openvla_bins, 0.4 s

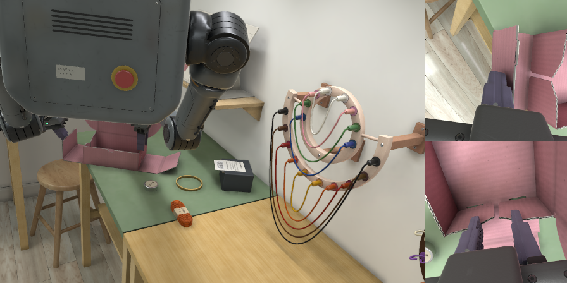R -276 12 1418, -15 89 43, 7 -42 90, 38. L -576 -13 1423, 25 69 68, 96 -10 -26, 0. Base. Camera 722, 13 -90 -42

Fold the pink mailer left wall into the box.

128 128 128 128 128 128 106 121 149 138 128 132 124 0 128 128 128
